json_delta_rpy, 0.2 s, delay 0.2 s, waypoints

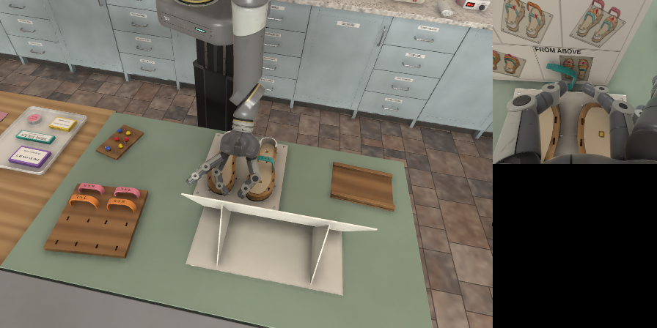R 415 373 77, 57 22 -79, 35 -93 0, 24, tips 0 -25 176, 30 124 157, 0 23 178, -30 123 159. Base. Camera 919 665 847, -59 -30 -75, -51 86 6

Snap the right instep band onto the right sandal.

{"arm": {"position": {"x": 5.7, "y": 2.1, "z": -10.0}, "rotation": {"roll": -0.1, "pitch": -0.1, "yaw": 0.1}, "thumb": {"thumb_x": 0.0, "thumb_y": 0.1, "thumb_z": 0.4}, "index": {"index_x": 0.0, "index_y": 0.3, "index_z": -0.3}, "middle": {"middle_x": 0.0, "middle_y": 0.3, "middle_z": 0.1}, "ring": {"ring_x": 0.0, "ring_y": 2.3, "ring_z": -1.6}}, "base": {"forward": -0.2, "left": 0.0, "turn_left": 0.1}}
